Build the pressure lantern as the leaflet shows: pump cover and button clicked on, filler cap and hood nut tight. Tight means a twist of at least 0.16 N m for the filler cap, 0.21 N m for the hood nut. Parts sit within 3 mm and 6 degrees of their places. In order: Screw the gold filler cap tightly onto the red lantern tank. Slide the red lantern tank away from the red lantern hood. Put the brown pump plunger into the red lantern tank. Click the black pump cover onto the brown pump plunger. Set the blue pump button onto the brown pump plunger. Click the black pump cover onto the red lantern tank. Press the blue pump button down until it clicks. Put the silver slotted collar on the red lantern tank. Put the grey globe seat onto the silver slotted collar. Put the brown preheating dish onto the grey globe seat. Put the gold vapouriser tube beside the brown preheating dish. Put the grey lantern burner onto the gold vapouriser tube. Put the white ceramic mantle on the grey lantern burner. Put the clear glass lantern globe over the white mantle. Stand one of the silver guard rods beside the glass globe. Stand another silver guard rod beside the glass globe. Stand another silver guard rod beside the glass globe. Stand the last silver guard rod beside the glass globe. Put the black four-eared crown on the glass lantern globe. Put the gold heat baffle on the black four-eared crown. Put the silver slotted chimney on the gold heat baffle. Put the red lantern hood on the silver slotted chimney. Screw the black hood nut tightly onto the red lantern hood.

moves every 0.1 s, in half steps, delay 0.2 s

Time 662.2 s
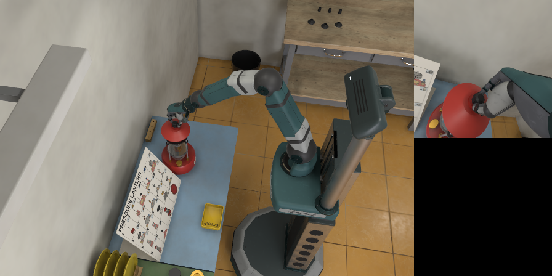C555 R460860525492599490420499560013t515527624i515566625m507545563e550752485

Rt501515496
hold
hold
R502500499498502501500
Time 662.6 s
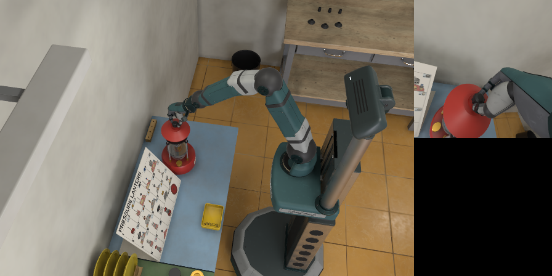C555 R460860525489599487424500565013t515527624i516565626m507545563e550752485

R502500499496504502500
R503500501497506504500
R503500501496508504500
R503500501492512506500
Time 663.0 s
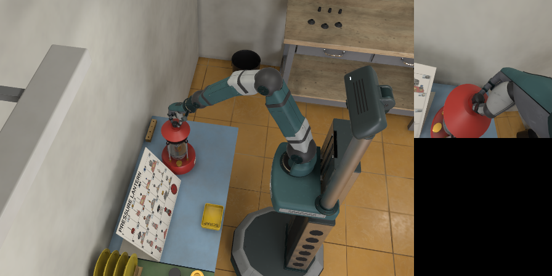C555 R460860525488598486425500566013t515527624i516565626m507545563e550752485

R503500501493514508500
R503500501491514509500
R504500500491514509500
R504500500491514509500
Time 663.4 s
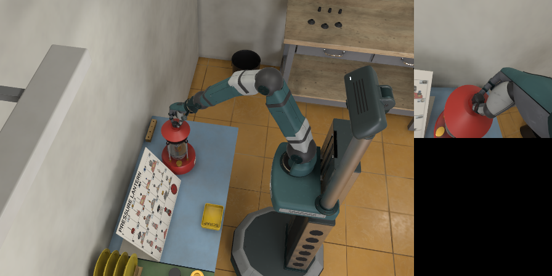C555 R461860525482597483431500572013t515527624i516565626m507545563e551751485

R504500500493514508500t502514496i502485495
R503500501493512508500t502516495i502483494
R503500501495510507500
R503500501496508506500t502516496
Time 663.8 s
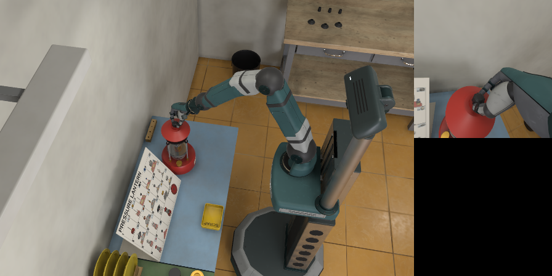C555 R461860525474594480438500579013t515527624i516565626m507545563e551751485

R502500499497506504500t502514496i502485495
Rt502516496i502484495
hold
hold
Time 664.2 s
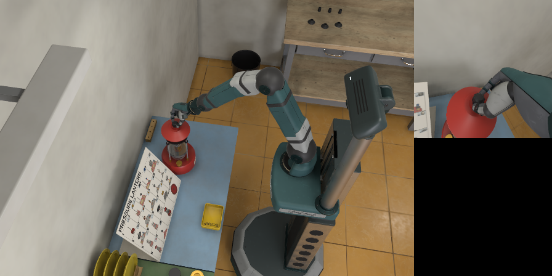C555 R461861525470593478442500582013t515527624i515565625m507545563e551751485

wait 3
R502498499t501508498i502492498
Rt499500500i500499500
R502496499t500498500i500502500
Rt500496500i500504500
R500498500502498499500t500493500i500507500m500499503
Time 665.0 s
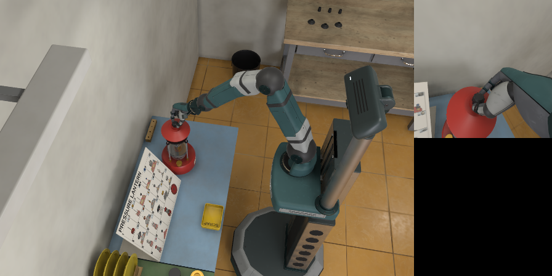C555 R461860525470593478442500582015t515526624i515567626m507545563e552751485

R497502499504494496500t500494500i500507500m500500506
R497502499506488490500t500497500i500504500m500500506
R497500499511482486500m500500506
R496498497514476484500m500499505
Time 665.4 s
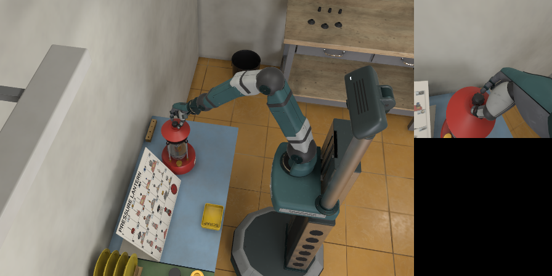C555 R461860525472594479440500580024t515520624i515574626m507544567e552751485

R495498498516472483500m500499504
R495500498517470485500m500500503
R496500497517470485500
R496498496518470487500
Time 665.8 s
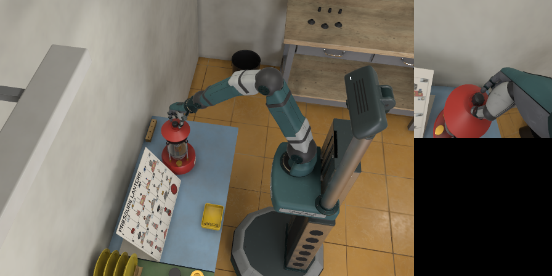C555 R461860525486598485427500568024t515520624i515574626m507543573e551751485

R496498496519470488500
R496500496519468488500
R498500496519468488500
R500500496520470490500
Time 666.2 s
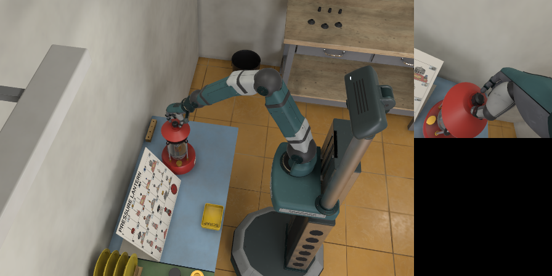C555 R460860525497600496414499551024t515520624i515574626m507544574e549752485

R500500496521470492500
R499500494521470494500
R497500495521470494500
R499500494522470496500
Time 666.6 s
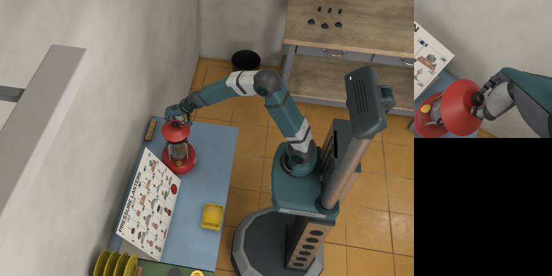C555 R460860525503599511405500530024t515520624i515574626m507544574e549752484

R500502496522470496500
R502502495523470497500
R500500496524472499500
R502500495522476500500
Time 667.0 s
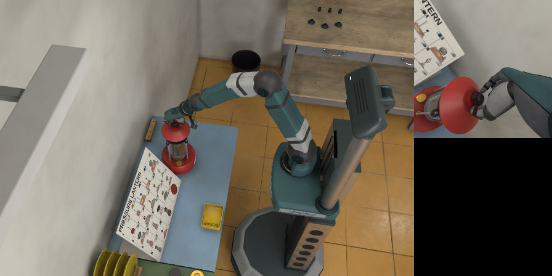C555 R460861524503596527400500509024t515520624i515574626m507544574e549752483

R503500496521478501500
R501502497513484500500
R499502498509490500500
hold
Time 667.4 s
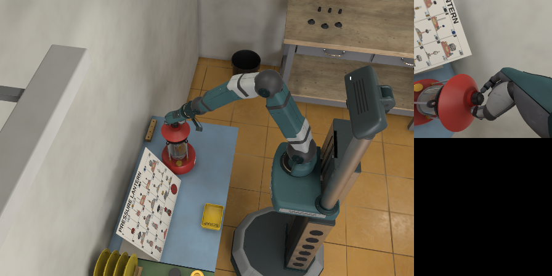C555 R460860524496591541400500491024t515520624i515574626m507544574e550751482

hold
hold
Rt500505500i500494500
hold
Ri500494500
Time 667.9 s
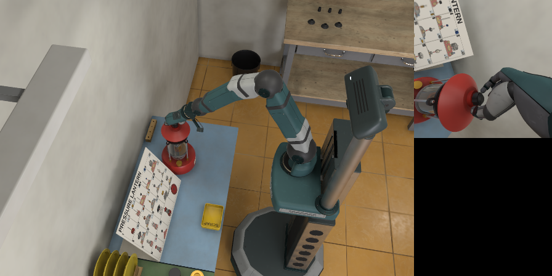C555 R460860524495590543401500489024t515520624i515574626m507544574e550751482

Rt500504500i500494500
Ri500494500
Rt500504500i500494500
Rt500501500i500497499
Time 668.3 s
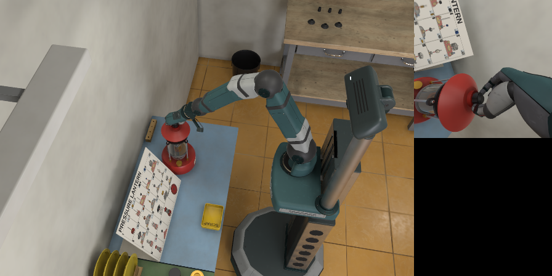C555 R460860524495590543401500489015t515525624i515567626m507544574e550751482

Rt500506498i501492497m500500499
Rt501513496i502486495m500500497
Rt502517495i503482494
Rm500500497
R502498499498502501500t501515496m500500497
R502498499496504500500m500500497
R501498502493506499500m500500497
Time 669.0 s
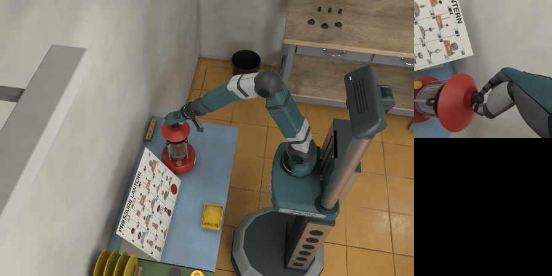C555 R460861524495590543401500489012t515527624i515565625m507544571e550751482

R501498502491508500500
R501498502488510499500m500500497
R501498502488512499500
R501498502488514499500t502515496m500500497
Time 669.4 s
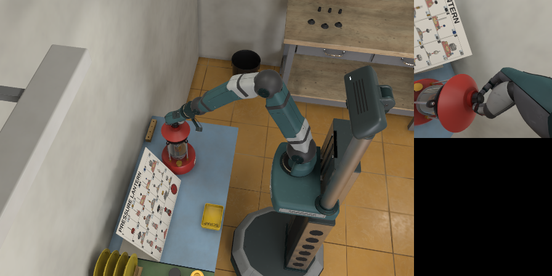C555 R460861524497592540400500493012t515527624i516565625m507544568e550751482

R501498502489514501500
R501498502489514501500t503515496m500501497
R501498502489514501500
R502498504489514501500
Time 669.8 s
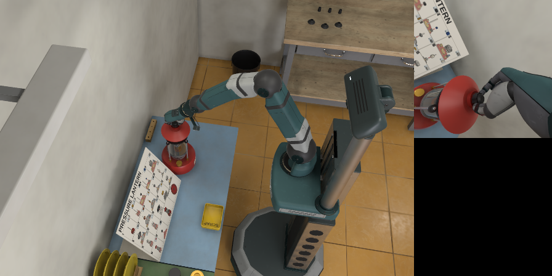C555 R460861524501595532400500502012t514527624i516564625m507544565e549752483

R502498504489514501500
R501498502491512500500
R501498502494508501500
R503498501496506500500
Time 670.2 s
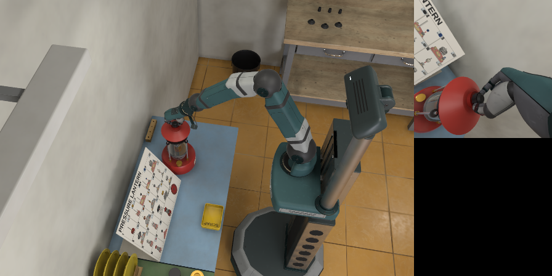C555 R460861524503597525401500512012t515527624i516565625m507545563e549752483

hold
R502500499498502501500
hold
hold
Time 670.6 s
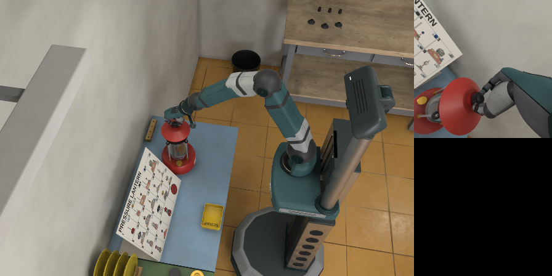C555 R460860524504598521401500516012t515527624i516565625m507545563e549752483

R500500500499502498500
R503498501497504499500
R503498501496506500500
R501500502492510502500
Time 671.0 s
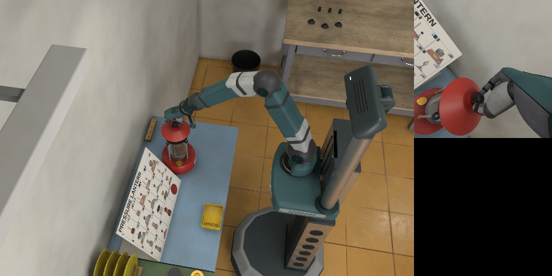C555 R460861524503598520401500517012t515527624i516564625m507545563e549752484

R501498502490512503500
R501498502490514503500
R501500502490514503500
R503498501490516503500
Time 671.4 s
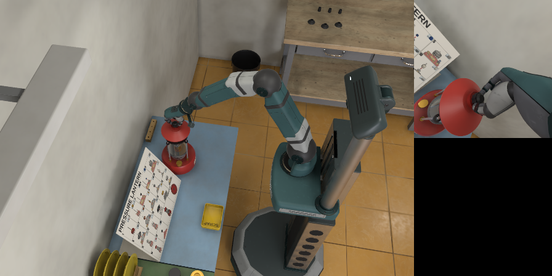C555 R460860524504599516403500523012t515527624i516565625m507545562e549752484

R503498501488516504500
R501500502490516503500
R503500501491514504500
R503498501493512504500
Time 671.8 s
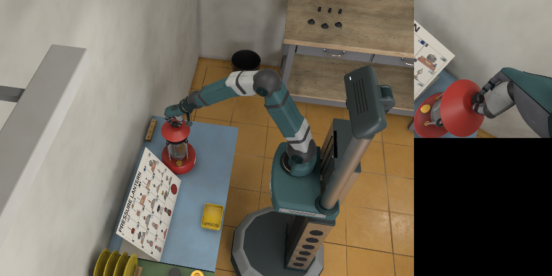C555 R460860525503600508406500533012t515527624i516565625m507545562e549752484

R501500502495508503500
R500500500496506502500
R502498499
hold
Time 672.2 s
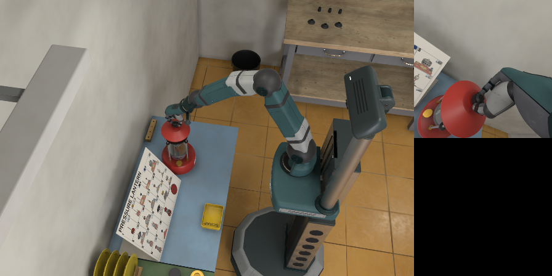C555 R460861525501600503409500541012t515527624i516564625m507545562e549752485

hold
hold
R500500500498504501500
R503500501495508503500
R503500501493510504500
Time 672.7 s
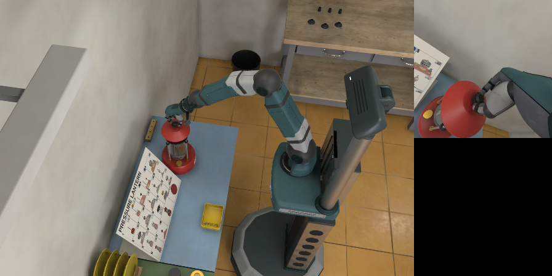C555 R460860525501600502409500542012t515527624i516565625m507545562e549752485

R503500501493512504500
R503500501491514504500
R503500501489516505500
R503500501489516505500
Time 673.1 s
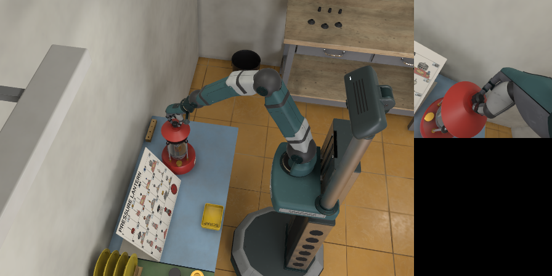C555 R460860525498600498412500548012t515527624i516565625m507545562e549752485

R503500501492516506500
R503500501492514506500
R503500501492514506500
R503500501494512505500
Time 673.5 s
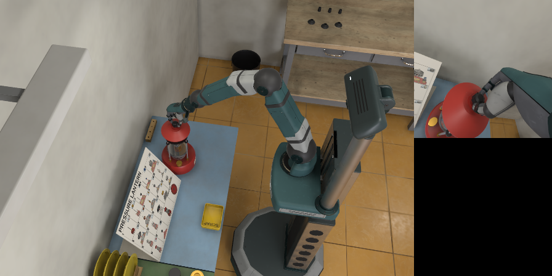C555 R460861525494599491418500557012t515527624i516565625m507545562e550752485

R502500499496508504500
R502500499496506502500
hold
hold
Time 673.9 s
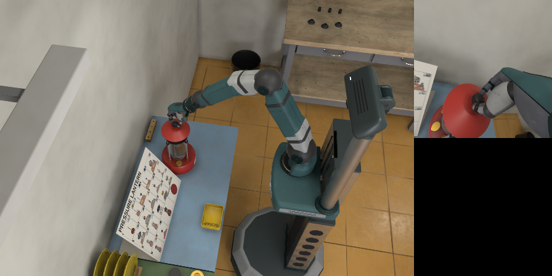C555 R460861525489599488423500564012t515527624i516565625m507545562e550752485

R500500500498502501500
hold
R502500499497506504500t503516495i502484495
R502500499494510505500
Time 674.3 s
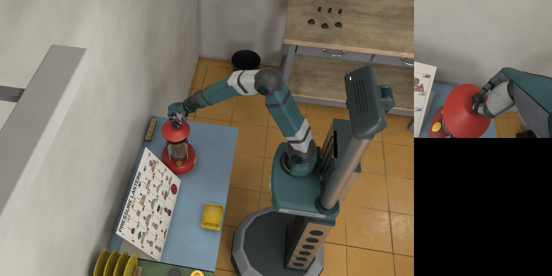C555 R460861525489598487424500565012t515527624i516564625m507545562e550752485

R503500501493512508500
R503500501493514508500
R503500501493514508500
R503500501491514509500
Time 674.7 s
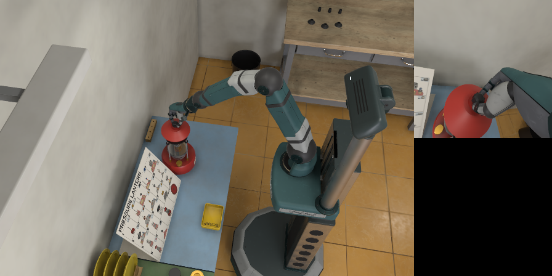C555 R461861525484598484428500570012t516528624i515565625m507545562e550752485

R503500501491514509500
R503500501491514509500
R502500499493512508500
R502500499495510507500
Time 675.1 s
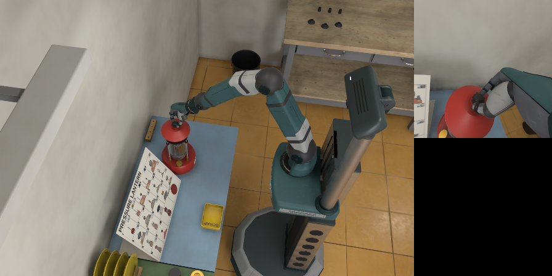C555 R461861525477595481436500576012t516528624i515565625m507545562e551751485

R502500499496508506500
R502500499497506504500
hold
hold
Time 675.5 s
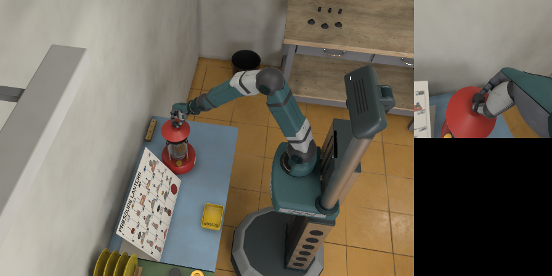C555 R461861525470593479441500581012t516528624i515565625m507545562e551751485

Rt502515496
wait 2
R500498500t500508498i501492498
Rt500501500i500500501
R500496500t500498500i500502500
Rt500496500i500504500
R499500498502498499500t500493500i500507499m500500502
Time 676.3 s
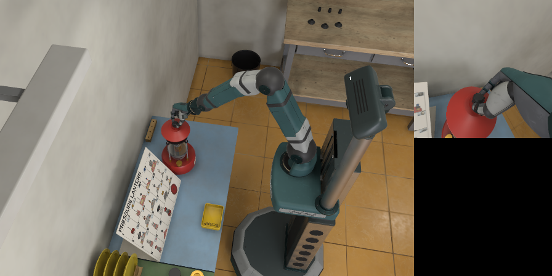C555 R461861525470593479442500582014t516527624i515565625m507545562e551751485

R499502498504494496500i500507500m500499506
R497502499508486489500t500497500
R496500500511480486500m499500506
R495498498514476484500m499500506
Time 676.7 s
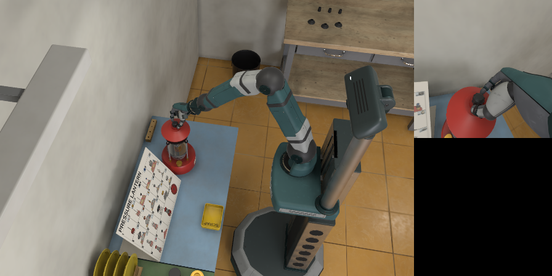C555 R461860525471593479441500580023t516521624i515572625m507545565e551751485

R496498497516472483500
R498498496516470483500m500499504
R496498496517468485500m500500502
R496498496518468487500
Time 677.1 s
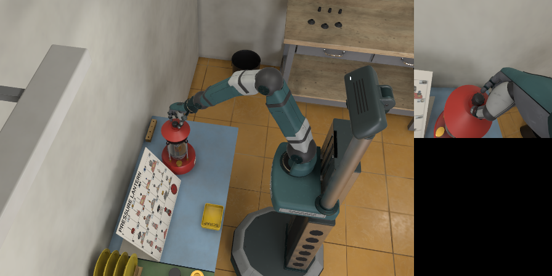C555 R461861525485598484428500569024t516520624i515574625m506544572e550752485

R496500496519468488500
R498500496519468488500
R498500496520468490500
R498500496521468492500
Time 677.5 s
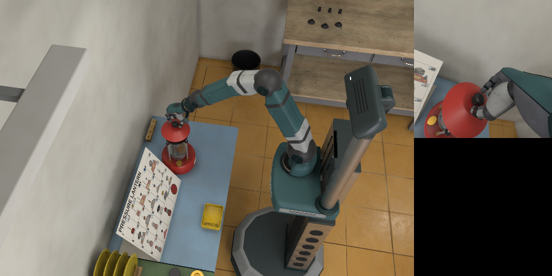C555 R460860525497600495414500552024t516520624i515574626m506544574e549752485

R497500495521468492500
R499500494521468492500
R500500496521470494500
R500500496522470496500
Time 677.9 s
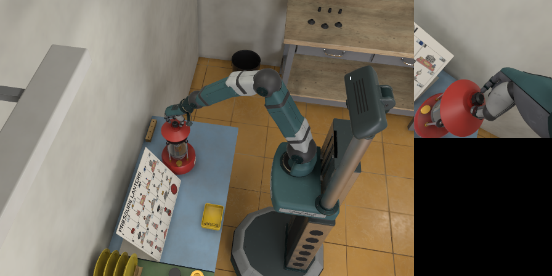C555 R460860525503599510405500531024t516520624i515574626m506544574e549752484

R500500496523470497500
R502502495521472498500
R500502496520476499500
R501500497515484499500
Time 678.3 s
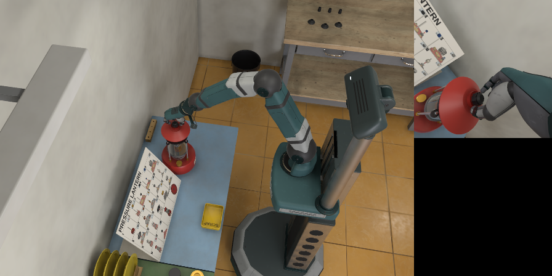C555 R460860524503596526400500510024t516520624i515574626m506544574e549752483

R501500497509490500500
R499500498504496500500
hold
R500500500
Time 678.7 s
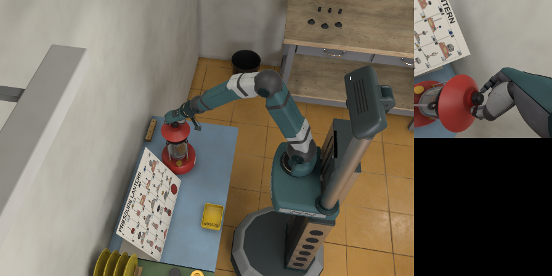C555 R460860524499593537400500497024t516520624i515574626m506544574e550751482

R502500499500500500500
hold
R500500500
hold
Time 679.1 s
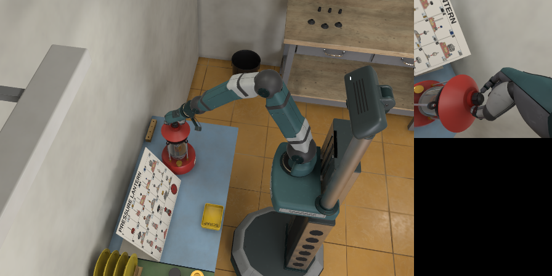C555 R460860524499593537400500496024t516520624i515574626m506544574e550751482

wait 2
Rt500504501i500494500
hold
Rt500504500i500494500
Rt500505500i500494500
Rt499505500i500494500
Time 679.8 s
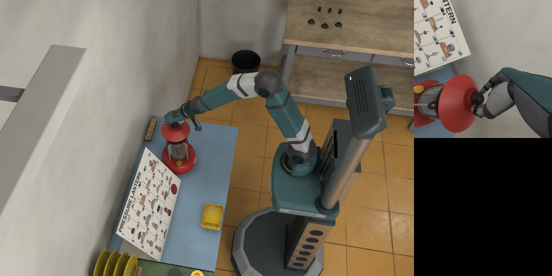C555 R460860524499593537400500496019t516523625i515570626m506544574e550751482

Ri500494500
Rt500501499i500497499
Rt500507498i501491498m500500499
Rt501514496i502485495m500500497
Rt501518495i503482494
Rm500500497
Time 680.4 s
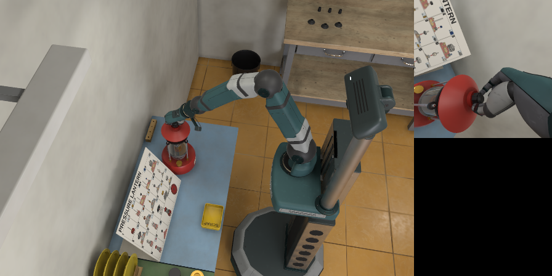C555 R460860524499593537400500496013t515527624i515566626m506544574e550751482

R502500499498502501500i503482494m500500497
R500498500496504500500m500500497
R500498500493506499500m500500497
R501498502493508499500
